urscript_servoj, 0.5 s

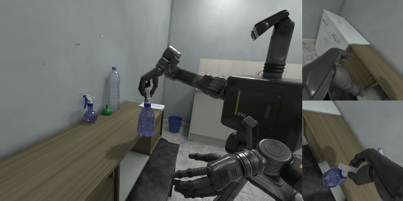R joints 128 75 -96 128 80 -90 64, 400 -317 239, 1 1 -100, 97 -23 1, 7, tips 15 37 123, 23 60 125, 6 60 125, -10 43 56, -22 42 51. L joints 50 46 -69 136 -4 -65 143, 447 38 113, 43 -82 -39, -89 -46 -1, 96, tips 15 12 123, 21 -106 124, 4 -107 126, -13 -106 122, -28 -104 103. Torso joints 260. Camera 711 301 385, -46 -86 -24, -89 45 7
servoj([2.2317, 1.3152, -1.6692, 2.2350, 1.3913, -1.5746, 1.1215]) # right
rq_move(235) # right
set_thumb([0.015, 0.037, 0.123]) # right
set_index([0.023, 0.060, 0.125]) # right
set_middle([0.006, 0.060, 0.125]) # right
set_ring([-0.010, 0.043, 0.056]) # right
set_little([-0.022, 0.042, 0.051]) # right
servoj([0.8656, 0.8080, -1.2129, 2.3792, -0.0718, -1.1259, 2.5000]) # left
rq_move(0) # left
set_thumb([0.015, 0.012, 0.123]) # left
set_index([0.021, -0.106, 0.124]) # left
set_middle([0.004, -0.107, 0.126]) # left
set_ring([-0.013, -0.106, 0.122]) # left
set_little([-0.028, -0.104, 0.103]) # left
set_torso([0.260])

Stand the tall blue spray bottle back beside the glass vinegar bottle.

servoj([2.2403, 1.6001, -1.5969, 2.2125, 1.3217, -1.7278, 1.0032]) # right
rq_move(255) # right
set_thumb([0.016, 0.070, 0.106]) # right
set_index([0.021, 0.044, 0.118]) # right
set_middle([0.005, 0.042, 0.115]) # right
set_ring([-0.010, 0.042, 0.056]) # right
set_little([-0.021, 0.042, 0.051]) # right
servoj([0.8653, 0.8077, -1.2127, 2.3795, -0.0724, -1.1272, 2.5000]) # left
set_thumb([0.016, 0.013, 0.123]) # left
set_middle([0.004, -0.107, 0.125]) # left
set_little([-0.028, -0.105, 0.102]) # left
